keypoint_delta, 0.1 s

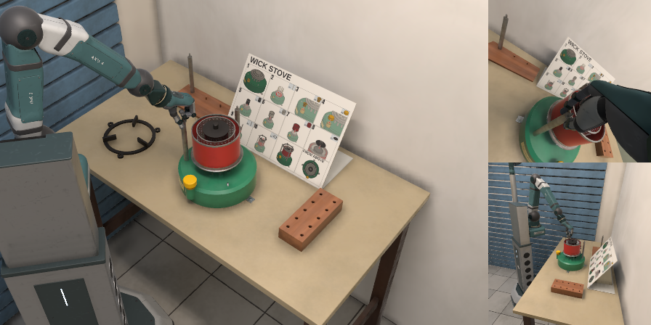R -185 1191 1388, 3 100 1, 86 -4 51, 0, tips 5 39 124, 24 55 125, 7 44 70. Base. Camera 1427, 0 70 71, 100 0 0

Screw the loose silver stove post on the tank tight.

R500500500501500500501500500t511508498i497492497m500500499 B500500500
